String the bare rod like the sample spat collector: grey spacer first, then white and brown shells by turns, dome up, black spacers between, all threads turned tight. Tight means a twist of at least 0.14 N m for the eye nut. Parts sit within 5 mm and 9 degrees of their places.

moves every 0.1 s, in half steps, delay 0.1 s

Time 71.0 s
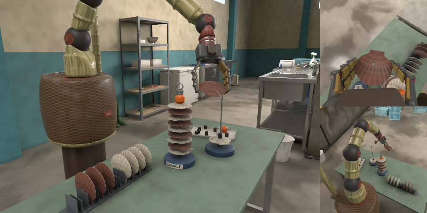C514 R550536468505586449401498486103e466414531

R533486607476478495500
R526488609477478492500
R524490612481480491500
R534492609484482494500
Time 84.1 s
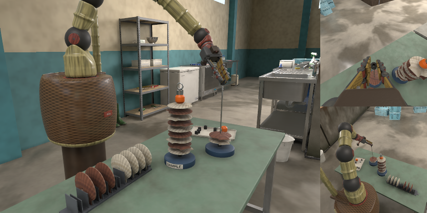C514 R571533514525571434407499464018e470420558

R496508501
hold
hold
hold
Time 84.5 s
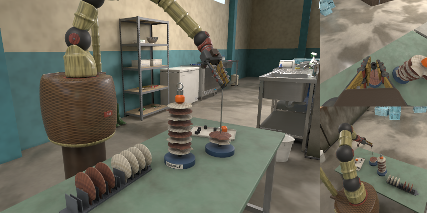C514 R571536514525571434407499464018e471421558

R498510499
R498528499
R496558499
R496580499
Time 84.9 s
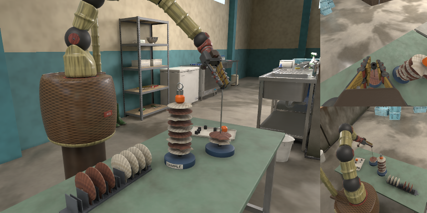C514 R571539514525571434407499464018e472423558

R496596499
R498598499
R496600499
R496600499
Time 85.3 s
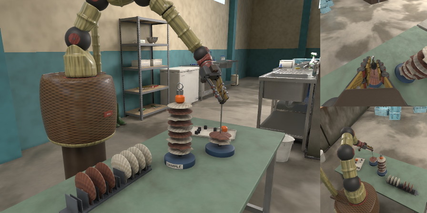C514 R572560514525571434407499464018e480438558

R494600500
R496598499
R496588501
R496572501
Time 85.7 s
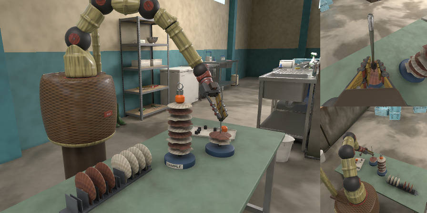C514 R571579514525571434407499464018e485450558

R496548501
R496530499500500500512
hold
R496502499
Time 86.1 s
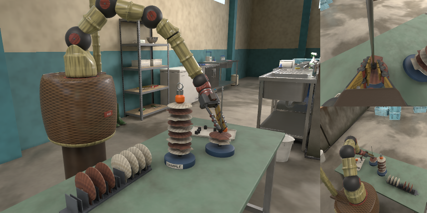C514 R571591514525570434407499464018e488460559

Re518496499
hold
Re514500498
hold
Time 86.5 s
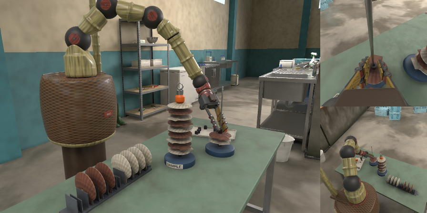C514 R571592514525570434407499464030e489460558

hold
R493488512
R486478529
R474462553
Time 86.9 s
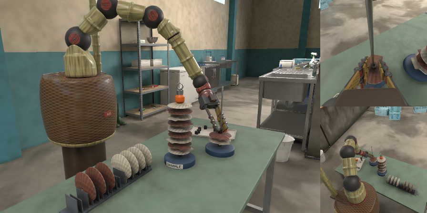C514 R571592514525571434407499464030e489459559

R460452570502502499540
R439446570509508504540
R416450556515514508540
R400452537520520511540
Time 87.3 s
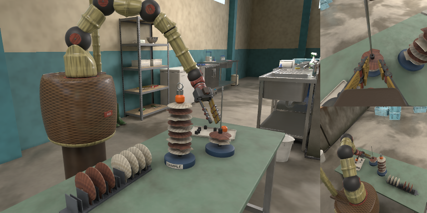C514 R561582528522573436406499467030e482445567

R390458524522522512540
R388460516524522512540
R384464511527524513540
R383466505530524510540
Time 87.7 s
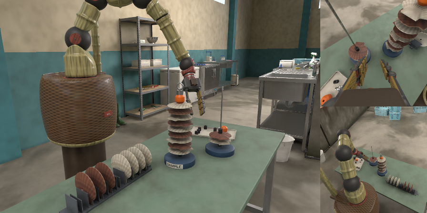C514 R543575533510582444403497478050e475432565

R384466501532522509540
R383470492533522507540
R385472485533522507540
R386478475535522505535
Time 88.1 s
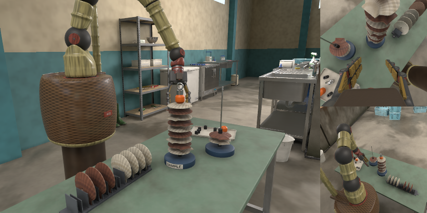C514 R520569533498592462401495491085e463417558

R390482465535520500500
R395488455535520498500
R399492446534520496500
R407498438536520494500
